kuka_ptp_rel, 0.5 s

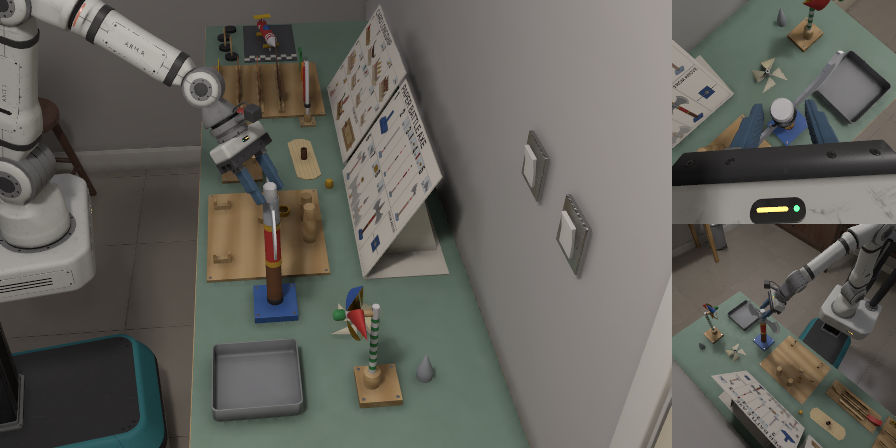R joints 28 7 112 -25 28 -141, 528 -304 289, 40 -45 -80, -75 -67 0, 46. Torso joints 397. Base. Camera 309 -1521 1167, 22 76 -61, 96 -27 1

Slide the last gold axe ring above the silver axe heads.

PTP_REL {A1 -6.76, A2 -9.01, A3 2.81, A4 2.83, A5 6.43, A6 -3.16}
